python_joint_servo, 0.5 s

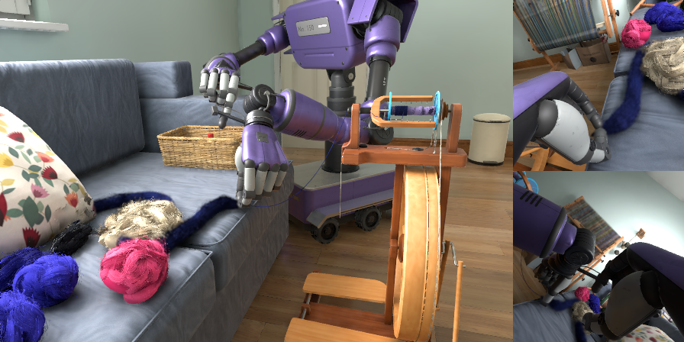R joints 83 3 -83 82 -157 19 -148, 816 383 696, 41 54 -74, 17 75 64, 28, tips 26 44 218, 36 120 219, 4 76 130, -18 70 115, -38 69 104. L joints 38 24 -5 93 -11 -92 81, 880 654 475, 27 -2 -96, -20 -98 -4, 0, tips 29 -66 195, 32 -92 198, 11 -79 110, -18 -75 98, -39 -73 89. Torso joints 180. Camera 1267 1570 885, -41 -86 -29, -90 44 -4
right.servo_j([1.445, 0.051, -1.453, 1.438, -2.732, 0.339, -2.589])
right.gripper.move(0.028)
right.move_thumb(0.026, 0.044, 0.218)
right.move_index(0.036, 0.120, 0.219)
right.move_middle(0.004, 0.076, 0.130)
right.move_ring(-0.018, 0.070, 0.115)
right.move_little(-0.038, 0.069, 0.104)
left.servo_j([0.664, 0.413, -0.093, 1.617, -0.199, -1.611, 1.414])
left.gripper.move(0.000)
left.move_thumb(0.029, -0.066, 0.195)
left.move_index(0.032, -0.092, 0.198)
left.move_middle(0.011, -0.079, 0.110)
left.move_ring(-0.018, -0.075, 0.098)
left.move_little(-0.039, -0.073, 0.089)
torso.move(0.180)

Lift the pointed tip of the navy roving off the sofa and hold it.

right.move_ring(-0.017, 0.071, 0.115)
right.move_little(-0.037, 0.069, 0.103)
left.servo_j([0.682, 0.411, -0.092, 1.643, -0.200, -1.651, 1.397])
left.move_thumb(0.030, -0.075, 0.192)
left.move_index(0.034, -0.083, 0.193)
left.move_ring(-0.018, -0.076, 0.097)
left.move_little(-0.038, -0.073, 0.089)
